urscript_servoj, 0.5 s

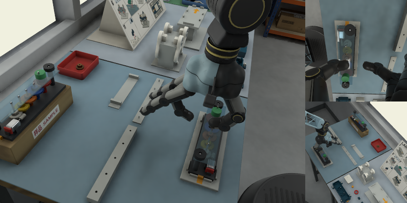R joints -5 21 13 123 -8 36 27, 567 147 79, 1 0 -100, 100 -7 1, 33, tips 0 -30 158, 30 124 157, 0 27 160, -30 123 159. Torso joints 393. Camera 595 589 502, 15 -74 -66, -96 -26 8
servoj([-0.0935, 0.3733, 0.2190, 2.1461, -0.1331, 0.6264, 0.4707])
rq_move(199)
set_thumb([0.000, -0.030, 0.158])
set_index([0.030, 0.124, 0.157])
set_middle([0.000, 0.027, 0.160])
set_ring([-0.030, 0.123, 0.159])
set_torso([0.393])

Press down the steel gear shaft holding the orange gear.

servoj([-0.0941, 0.4014, 0.2089, 2.1575, -0.1434, 0.5882, 0.4711])
rq_move(200)
set_thumb([0.000, -0.029, 0.158])
set_ring([-0.030, 0.125, 0.157])
